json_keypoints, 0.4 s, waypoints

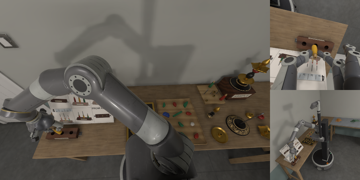R 264 616 139, -1 4 -100, -9 100 5, 12, tips 0 -19 176, 30 98 175, 0 16 178, -30 98 175. Base. Head -6 54. Camera 12 151 833, 58 -6 -81, -10 -100 0
{"arm": {"points": [264.9, 610.9, 258.8, 265.3, 600.3, 138.2, 262.5, 632.2, 139.7], "thumb": [0.0, -19.5, 175.9], "index": [30.3, 98.4, 175.3], "middle": [0.0, 16.0, 178.0], "ring": [-30.3, 98.4, 175.3]}, "base": [0.0, 0.0, 0.000], "head": [-0.099, 0.948]}

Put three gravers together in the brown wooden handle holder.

{"arm": {"points": [266.3, 614.8, 247.5, 266.6, 612.0, 127.1, 264.9, 631.9, 128.3], "thumb": [0.0, -12.2, 173.4], "index": [30.3, 98.3, 175.4], "middle": [0.0, 4.8, 173.4], "ring": [-30.3, 98.3, 175.4]}, "head": [-0.101, 0.947]}
